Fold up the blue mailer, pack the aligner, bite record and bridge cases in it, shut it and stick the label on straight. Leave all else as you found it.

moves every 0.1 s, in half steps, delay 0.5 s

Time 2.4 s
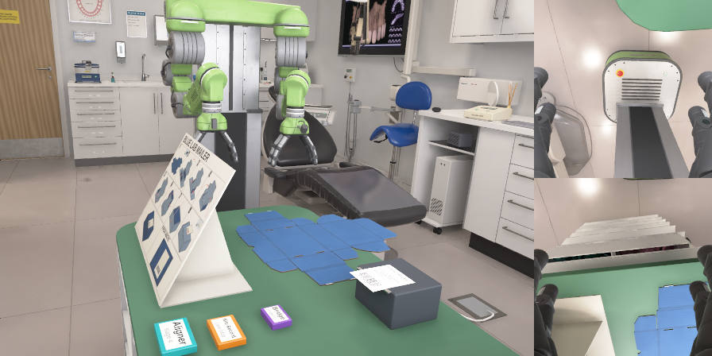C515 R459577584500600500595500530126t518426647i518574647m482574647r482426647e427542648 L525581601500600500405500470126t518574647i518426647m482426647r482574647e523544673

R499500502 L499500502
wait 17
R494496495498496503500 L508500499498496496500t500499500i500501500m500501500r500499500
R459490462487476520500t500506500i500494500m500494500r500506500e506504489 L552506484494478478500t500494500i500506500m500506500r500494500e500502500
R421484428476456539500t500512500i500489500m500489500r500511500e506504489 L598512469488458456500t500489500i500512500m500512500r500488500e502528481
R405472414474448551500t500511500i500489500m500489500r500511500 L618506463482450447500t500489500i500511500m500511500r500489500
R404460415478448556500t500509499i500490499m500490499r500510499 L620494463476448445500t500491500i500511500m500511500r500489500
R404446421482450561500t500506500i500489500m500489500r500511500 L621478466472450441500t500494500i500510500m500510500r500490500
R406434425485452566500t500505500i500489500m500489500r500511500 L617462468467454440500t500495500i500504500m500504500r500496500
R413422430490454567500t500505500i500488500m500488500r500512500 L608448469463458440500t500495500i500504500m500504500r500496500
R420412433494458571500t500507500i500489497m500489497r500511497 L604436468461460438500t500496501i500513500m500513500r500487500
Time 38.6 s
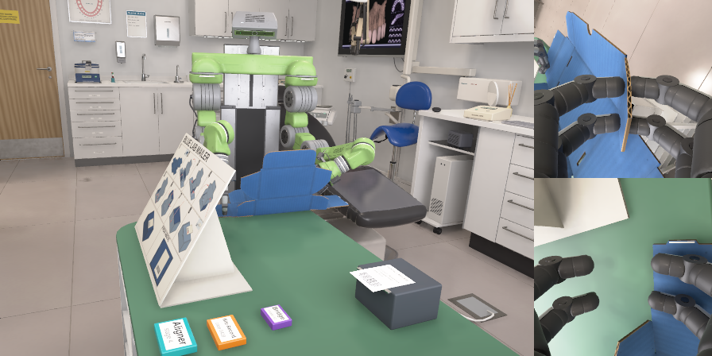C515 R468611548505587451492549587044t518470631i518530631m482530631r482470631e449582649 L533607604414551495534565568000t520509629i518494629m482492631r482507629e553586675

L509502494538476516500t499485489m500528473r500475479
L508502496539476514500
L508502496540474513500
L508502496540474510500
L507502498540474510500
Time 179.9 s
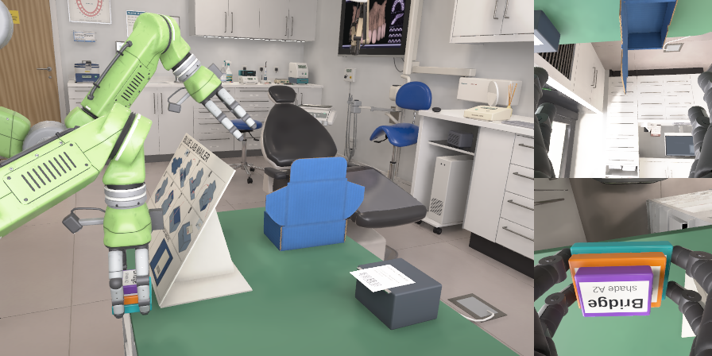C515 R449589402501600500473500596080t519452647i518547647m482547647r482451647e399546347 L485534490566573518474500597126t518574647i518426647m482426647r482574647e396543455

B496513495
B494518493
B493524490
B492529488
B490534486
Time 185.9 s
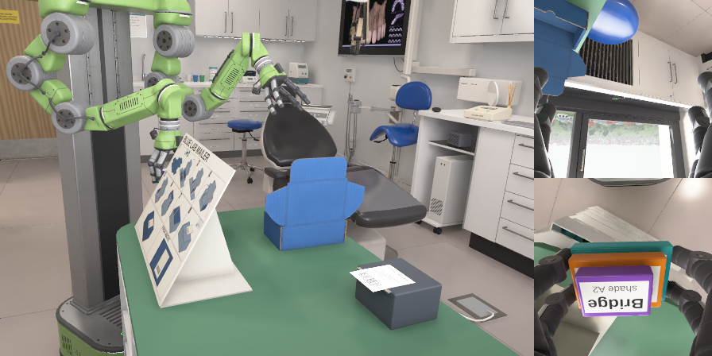C515 R434589570500600500564500577080t519452647i518547647m482547647r482451647e362545581 L526534591553573457564500577126t518574647i518426647m482426647r482574647e449543644

B529561452
B528559454
B527556457
B525553459
B524550461
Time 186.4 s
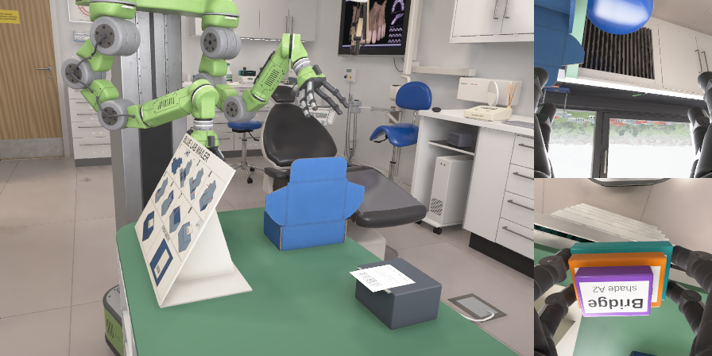C515 R458589575500600500578500563080t519452647i518547647m482547647r482451647e390545600 L553534578543573447577500563126t518574647i518426647m482426647r482574647e488543644

B522547464
B520542467
B517538470
B515533474
B513529478
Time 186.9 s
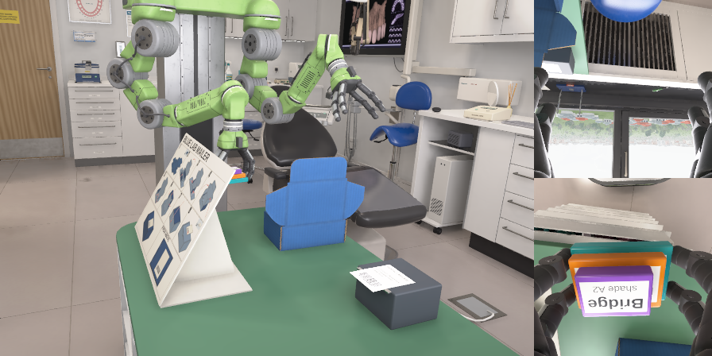C515 R480589576500600500587500549080t519452647i518547647m482547647r482451647e416545611 L574534562534573441587500549126t518574647i518426647m482426647r482574647e520543639

B511524482
B508518486
B506513490
B503508494
hold
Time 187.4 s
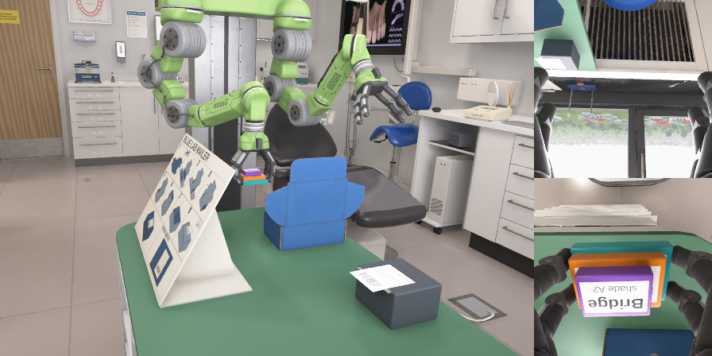C515 R494589574500600500592500538080t519452647i518547647m482547647r482451647e434545616 L586534549527573437592500539126t518574647i518426647m482426647r482574647e540543633

hold
hold
hold
hold
hold
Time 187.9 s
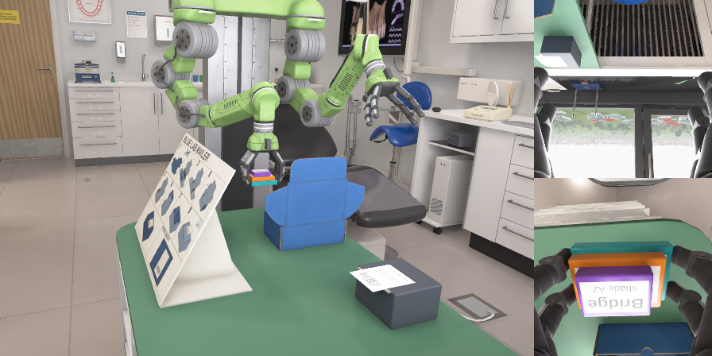C515 R499589573500600500594500535080t519452647i518547647m482547647r482451647e439545617 L590534544524573436594500535126t518574647i518426647m482426647r482574647e546543630

hold
hold
R518492469 L483520492513502510500t500499500i500501500m500501500r500499500
R539484432 L470544483527504520500t500493500i500507500m500507500r500493500
R548480416 L467554478532506527500t500488500i500512500m500512500r500488500
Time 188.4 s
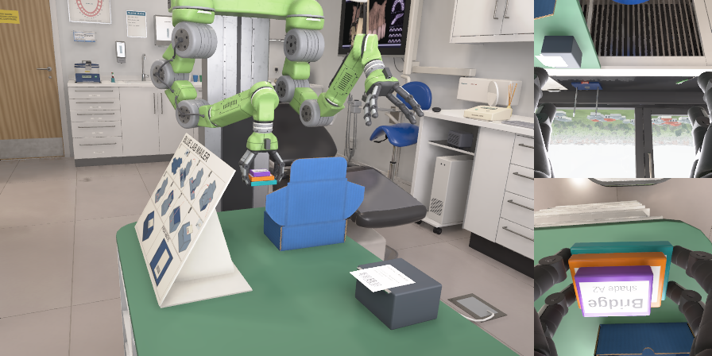C515 R499589573500600500594500535080t519452647i518547647m482547647r482451647e439545617 L590534545524573436594500535126t518574647i518426647m482426647r482574647e546543630

R550480417 L468556476532506527500t500489500i500511500m500511500r500489500
R547482420 L467554478534506525500t500492500i500511500m500511500r500489500
R544484421 L464552481534506525500t500494500i500511500m500511500r500489500
R543492420 L464550481531504526500t500495500i500511500m500511500r500489500
R542502417 L463554480531504526500t500495500i500511500m500511500r500489500
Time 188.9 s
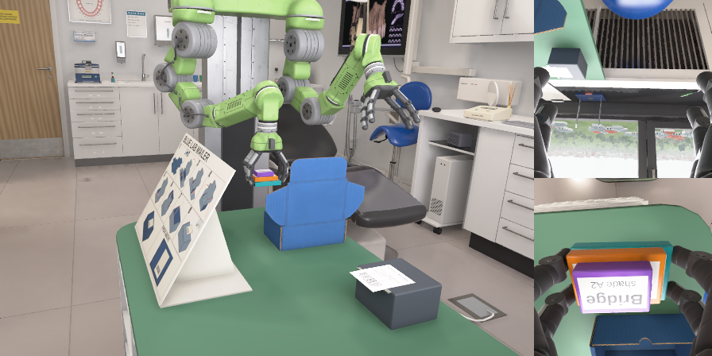C515 R505587564500600501594500535080t519452647i518547647m482547647r482451647e450544609 L585541542515583446594505534122t518569647i518431647m482431647r482569647e548538626

R539510414496500499500 L464556478531506526500t500493500i500511500m500511500r500489500
R538514413 L467552480529506524500t500492500i500511500m500511500r500489500
R536518415497500498500 L480530490518502513500t500491500i500511500m500511500r500489500
R533516422 L493508500505500504500t500491500i500512500m500512500r500488500
R519506454 Lt500491500i500512500m500512500r500488500
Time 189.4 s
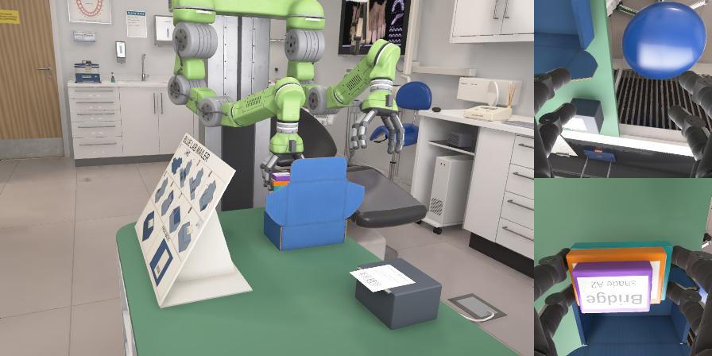C515 R518585541499600501594500535080t519452647i518547647m482547647r482451647e466539591 L576556536490596474593519533090t518556647i518449647m482449647r482551647e551528614

Re507508488 Lt500491500i500512500m500512500r500488500e501500498
Lt500489500i500506500m500506500r500494500
Lt500488500i500504500m500504500r500496500
Lt500496499i500506499m500506499r500494499
Lt500487496i500521493m500521493r500479493
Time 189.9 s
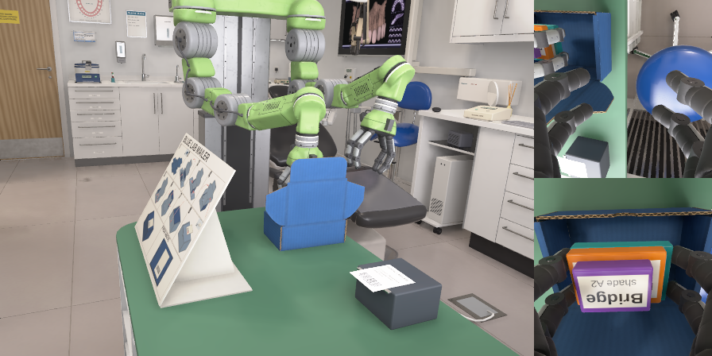C515 R529589519499600501594500535080t519452647i518547647m482547647r482451647e478535575 L570566533476597491590526534060t518542647i518466647m482466647r482534647e554524607

R500500500 L498498499t500495500i500500499m500500499r500500499
R500500500 Lt500491498i500507497m500507497r500493497
L499498502t500502501i500489503m500489503r500510503
Lt500503501
hold
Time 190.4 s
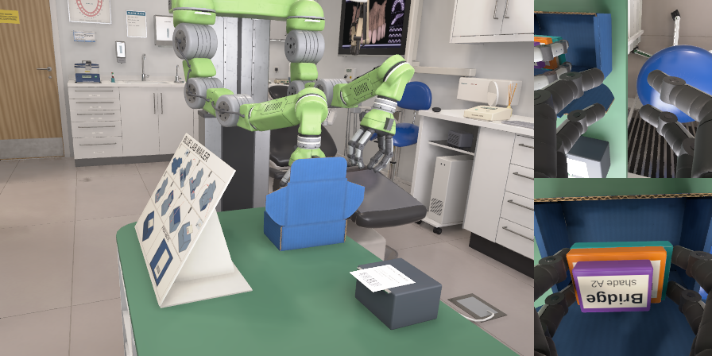C515 R529589519500600500594500535080t519452647i518547647m482547647r482451647e478536576 L570566533476597491590526534034t518528647i518478646m482478646r482522646e554524607

Li500497501m500497501
R499512502 Lr500502500
R499538502
R498556503
R499560502
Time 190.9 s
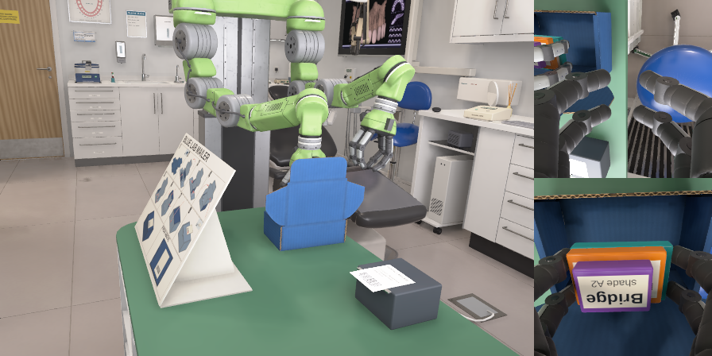C515 R529590518500600500594500535080t519452647i518547647m482547647r482451647e478536576 L570566533476597491590526534030t518523646i518478646m482478646r482522646e554524607

R499556502
R499548502
R498540503
R498530503
R497520500
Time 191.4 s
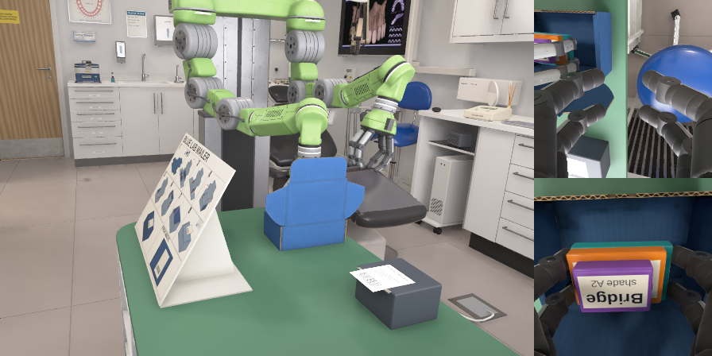C515 R529599518500600500594500535080t519452647i518547647m482547647r482451647e478540576 L570566533476597491590526534032t518524647i518476647m482476647r482524646e554524607

hold
R499500502
hold
hold
Rt500507500i500491500m500491500r500510500
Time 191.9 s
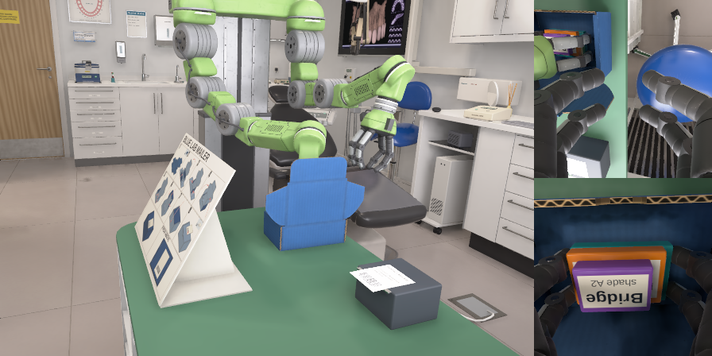C515 R529611518500600500594500535080t519452647i518547647m482547647r482451647e477543576 L570566533476597491590526534032t518524647i518476647m482476647r482524646e554524607

Rt500501500i500500501m500500501r500500501
Rt500499500i500501500m500501500r500499500
Rt500498500i500501500m500501500r500499500
Rt500498500i500502500m500502500r500498500
Rt500498500i500503500m500502500r500497500
Rt500496500i500506500m500506500r500494500
Ri500507500m500507500r500493500
Ri500507499m500506499r500494499
Ri500505499m500504499r500499499
Rm500500499r500501500
Rm500498500
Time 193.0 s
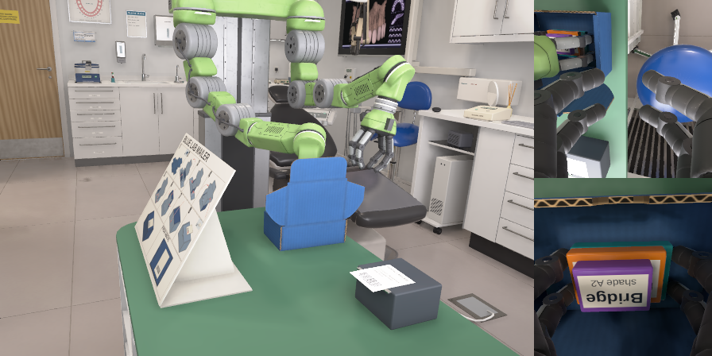C515 R529611518500600500594500535088t519447647i518551647m482551647r482447647e477543576 L570566533476597491590526534032t518524647i518476647m482476647r482524646e554524607

Ri500499500
Ri500498500r500502500
R499482502i500497500
R499452502r500501500
R496432502r500501500
R496426502
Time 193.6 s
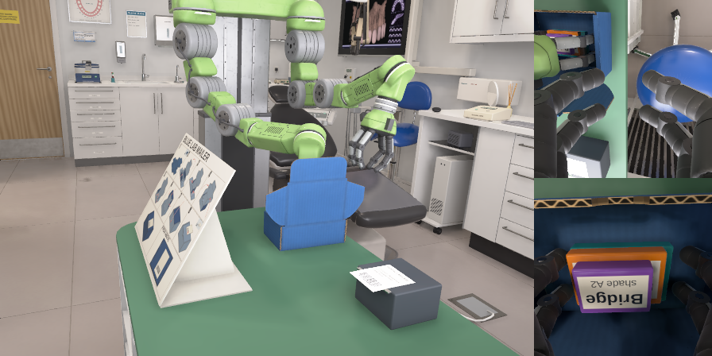C515 R529611518500600500594500535097t519445647i518558646m482556646r482443647e477543576 L570566533476597491590526534032t518524647i518476647m482476647r482524646e554524607

R497426500
R499426502
R499444502
R499474502
R497492500
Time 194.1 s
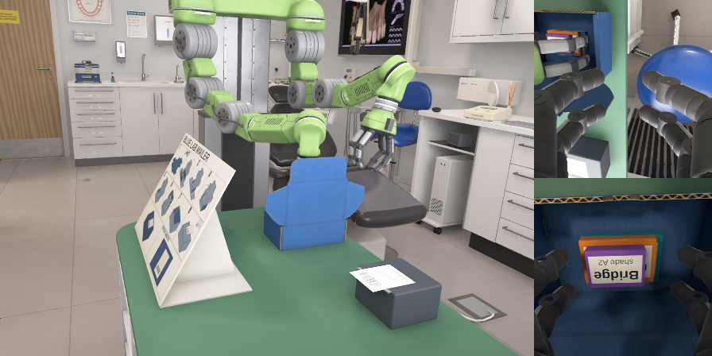C515 R529599518500600499594500535094t519445647i518555646m482555646r482444646e477540576 L570566533476597491590526534032t518524647i518476647m482476647r482524646e554524607

hold
hold
hold
hold
R498498503
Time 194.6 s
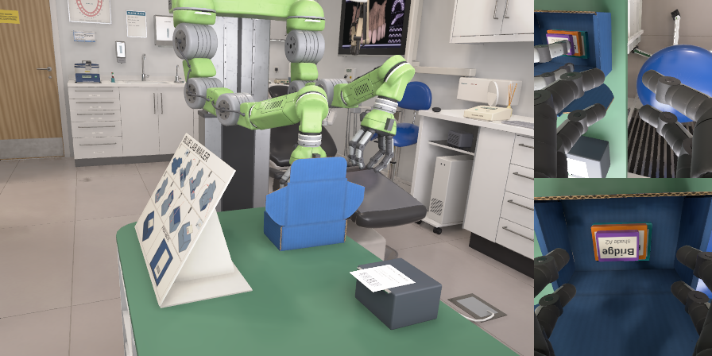C515 R529588518500600500594500535094t519445647i518555646m482555646r482445646e478535576 L570566533476597491590526534032t518524647i518476647m482476647r482524646e554524607

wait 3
R466476489506518492500t500505500i500493500m500494500r500506500 L512508474499500502500
R435456476512536481500t500511500i500488500m500488500r500512500 L527518448498500506500
R423450470514542478500t500510500i500487500m500488500r500512500 L530522437498500506500
R421452468516542479500t500507500i500487501m500488500r500512500 L530522437496500505500
R423450470516542479500t500504500i500487501m500488500r500512500 L528522439494500505500
R423450472514542478500t500504500i500488500m500488500r500512500 L523522442494498505500
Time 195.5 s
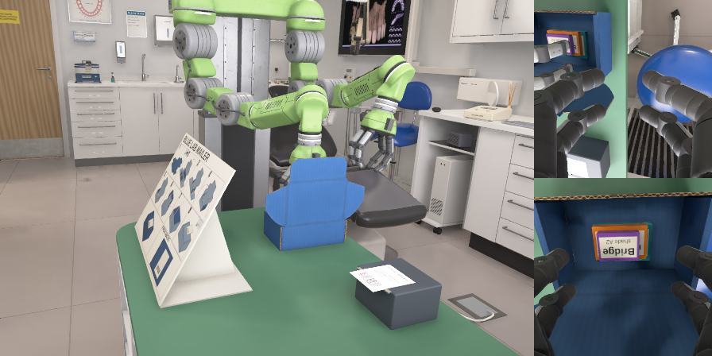C515 R529587519501600500594499533093t519445647i518555646m482555646r482445646e476534575 L571566532476596490590526534032t518524647i518476647m482476647r482524646e555524605

R423450472516542479500t500506500i500488500m500488500r500512500 L498522453
R429452474517544480500t500510500i500495500m500489500r500511500 L468522466496500499500
R448458473518548483500t500512500i500495500m500495500r500505500e467482480 L447520478496500499500e489506492
R471466476521552488500t500512500i500496500m500496500r500504500e480484477 L441518486
R496474479523552492500t500502499i500493499m500495499r500505499 L440518490
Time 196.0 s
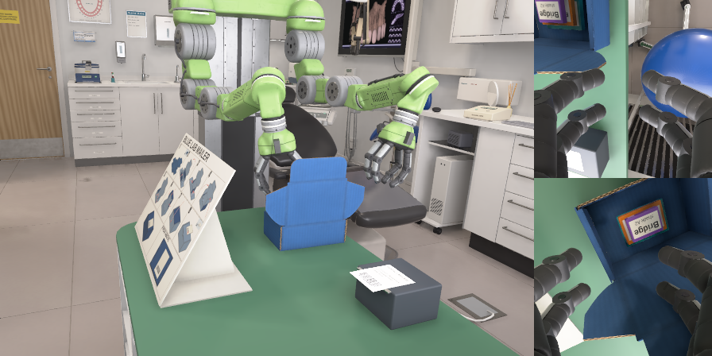C515 R509573510523597509597478493061t519458647i518535647m482536647r482463647e460529572 L579573515469594489589533533032t518524647i518476647m482476647r482524646e564519590

R513484482526552495500t500505498i500488497m500488497r500512497 L446516492
R526490482527552498500t500502500i500498500m500499500r500501500 L468510496
R535490484526552499500t500508499i500494498m500495498r500505498
R538492486526552499500t500501501i500506502m500506502r500494502
R534492488524548498500i500506501
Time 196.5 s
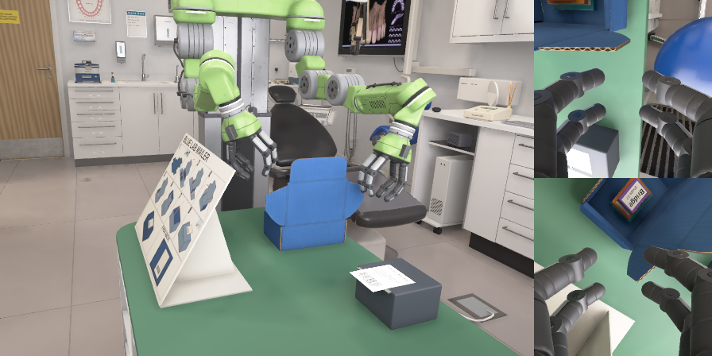C515 R497562502542590510579470447036t519473647i518525647m482525647r482475647e453523568 L569578507468594487588534532032t518524647i518476647m482476647r482524646e559520587

R520494493514530498500
Rr500498500
hold
R499498504
hold
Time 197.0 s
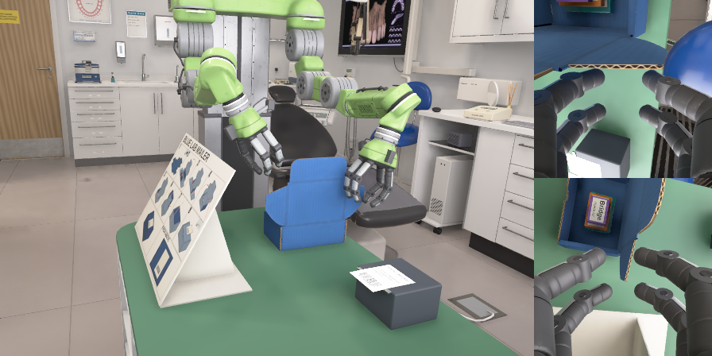C515 R505560497548587511543488410026t519477646i518520646m482521646r482479646e455517564 L563580505468594487588534532032t518524647i518476647m482476647r482524646e557522587

R500498503500500500500
L499498504
L501496506
hold
hold
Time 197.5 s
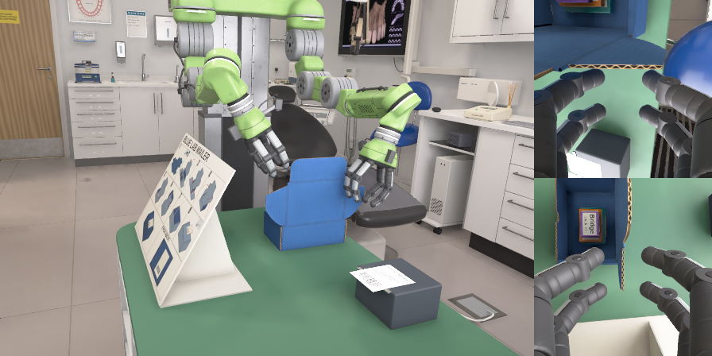C515 R507559496549587510535491407032t519476647i518524646m482524647r482476646e455517564 L563580505468594487588534532032t518524647i518476647m482476647r482524646e557522587

hold
R524512511t500505500i500495500m500494500r500505500 L498498503
R550526520 L496498505
R559530524t500505500i500495500m500494500 L497498508
R559530524t500505500i500495500m500494500r500505500 L497498508
R553530522t500505500i500495500m500494500 L495500506
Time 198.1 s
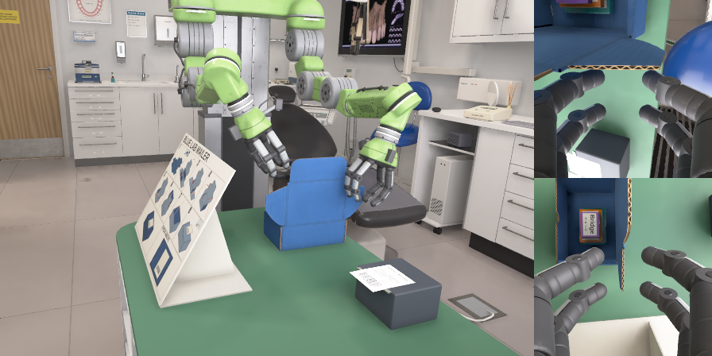C515 R507559496549587510535491407032t519476647i518524646m482524647r482476646e455517564 L563580506468594487588534532032t518524647i518476647m482476647r482524646e557522587

R544528518t500505500i500495500m500494500r500505500 L495498506
R530528513t500505500i500495500m500494499r500505500 L495498506
R518524509t500505500i500495500m500494499r500505500 L495498506
R508514506t500505500i500495500m500494500r500505500 L495498506
Rt500505500i500495500m500495500r500505500 L495498506502496501500
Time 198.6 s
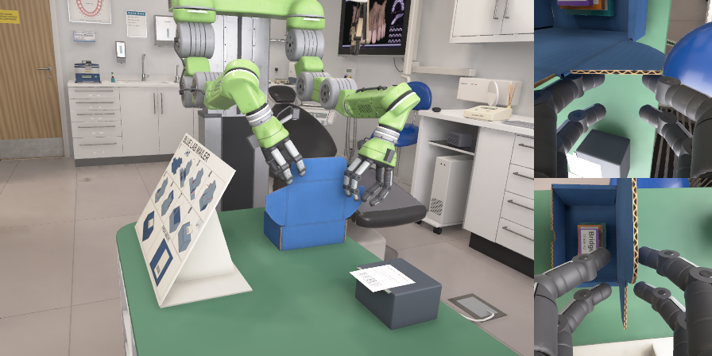C515 R520567501549587511535492407018t519484647i518518647m482516647r482482646e461521566 L563580507468594487588534532032t518524647i518476647m482476647r482524646e556523588

Rt500505500i500495500m500501500r500505500 L496498512510474500500
Rt499500500i500495500r500505500 L497496518517452500500
Rt500506497i500491496m500490496r500508497 L497496520520442500500
Rt500519489i500473484m500470483r500525485 L494498521520440500500
Rt500531480i500460470m500458470r500538471 L493496520520438500500
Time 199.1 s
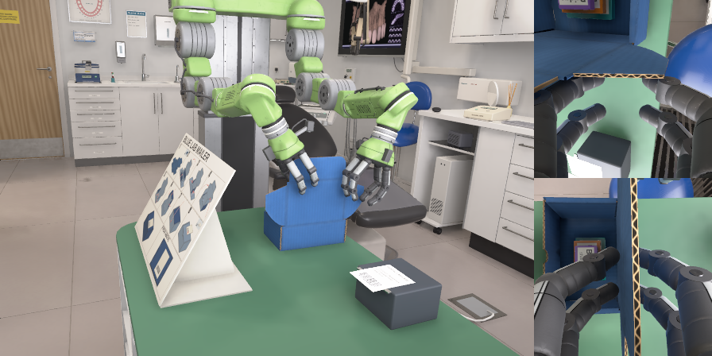C515 R527573503549587510535492407003t519492647i518510647m482508647r482489647e463524567 L562580508468594487588534533032t518524647i518476647m482476647r482524646e555523589

Rt500534476i500458465m500455463r500541466 L490496517520438500500
Rr500540468 L491494516519438502500
Rr500539469 L488494516517438500500
Rt500532477 L486494515517438498500t501499500
L483494512516436499500
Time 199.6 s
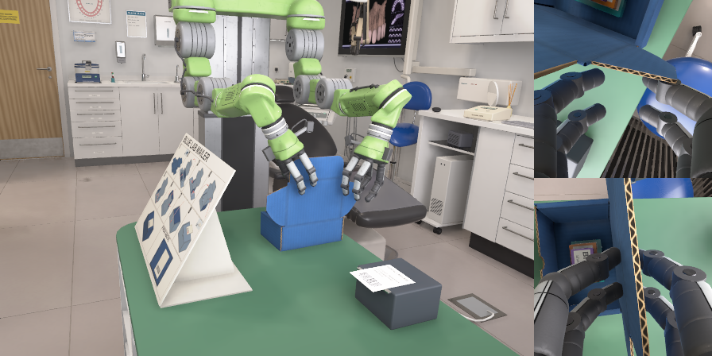C515 R526573504549587511535492407000t518493646i518506646m482507646r482494646e463524567 L561580512474596488562526574032t518524647i518476647m482476647r482524646e552522593

L480492510516436499500
L477492508514436498500
L477492508514436498500
L477490508513436500500t501497499
L478490503511436498500
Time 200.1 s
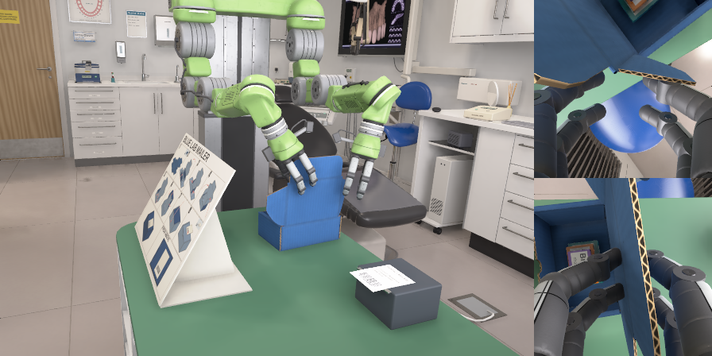C515 R526573503549587511536491407000t518494646i518506646m482507646r482496645e463524567 L559579516480598491508511599033t518525647i518476647m482476647r482524646e549519596

L479492502510436497500
L478494499510440497500t500499500
L481494498510442497500
L484494498507444498500
L487496498505448496500
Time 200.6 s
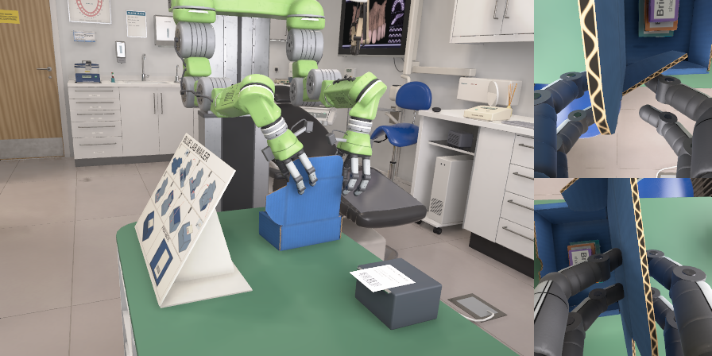C515 R526573503549587510535491407000t518495645i518506646m482507646r482495645e463524567 L553577518486599494450498587032t519524647i518476647m482476647r482524646e545515597

L487496498505448496500
L487496498505452496500t500501500
L493496500502470497500
L499498502500494500500
L509500502495530504500
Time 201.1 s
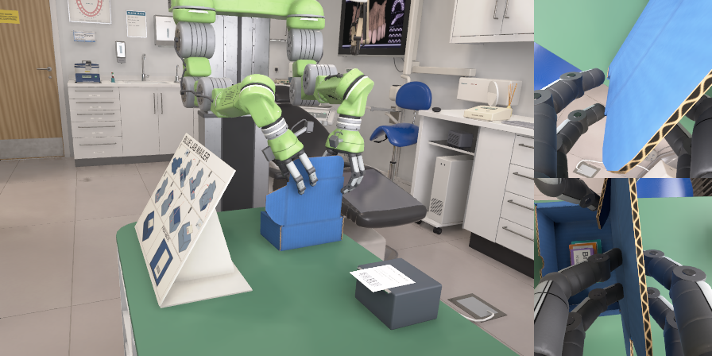C515 R526573503549587510535491407000t518495645i518506646m482507646r482495645e463524567 L549576517492600496412495547031t519523646i518476647m482476647r482524646e542512596

L518502503492560504500
L522504507490572503500
L524502505489574504500
L524502505489574504500
R500498503 L522502504489574504500
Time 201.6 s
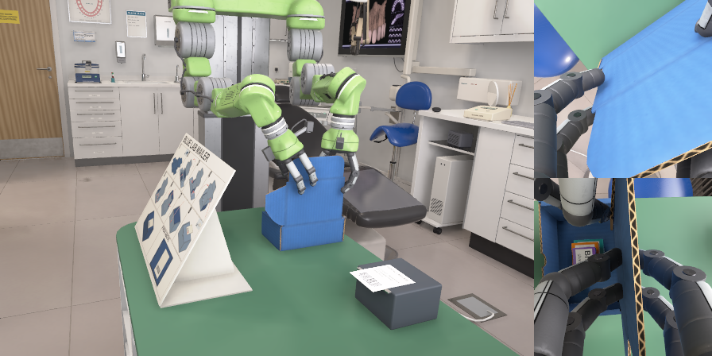C515 R526573503549587510534491407000t518495645i518507646m482507646r482495645e463524567 L547576516494600497403495525032t518524646i518476647m482476647r482524646e541513595

L527506500488574503500
L532502497486570502500t500499500
L531486498489558502500
L526470499492544501500
L517452500494522501500
